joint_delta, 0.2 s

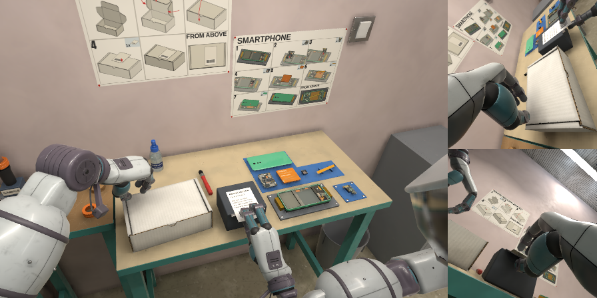R joints 64 36 -93 121 -79 -92 96, 588 -16 76, 98 -2 -22, 22 0 98, 20, tips 22 38 153, 30 78 154, 6 78 155. L joints 61 54 -27 113 70 -65 -32, 723 263 132, 34 6 -94, -44 89 -10, 22, tips 21 -37 153, 30 -79 155, 6 -80 154. Torso joints 434. Base. Camera 123 214 712, 75 -25 -61, -31 -95 2

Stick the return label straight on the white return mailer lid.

R499500500499501502501501t500500500i500500500m500500500 L499500500499500501499501t500500500i500500500m500499499 T501 B500500500
